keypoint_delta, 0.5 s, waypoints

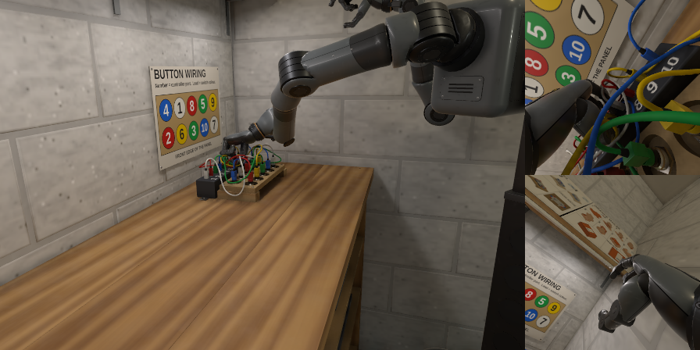R 254 -176 1302, -75 57 33, -53 -82 22, 43, tips 17 6 119, 27 87 120, 6 44 75, -13 40 67. L -125 304 1244, -38 88 -30, 89 25 -38, 0, tips 14 -37 107, 25 -57 112, 6 -45 64, -14 -43 57. Base. Camera 1226, -1 27 96, 100 2 0

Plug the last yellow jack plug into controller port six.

R498500500503504499498497501t500500500i500500499m500500500r500500500 L497497500508503499507504499t506486492i498519487m500500500r500500500 B500500500
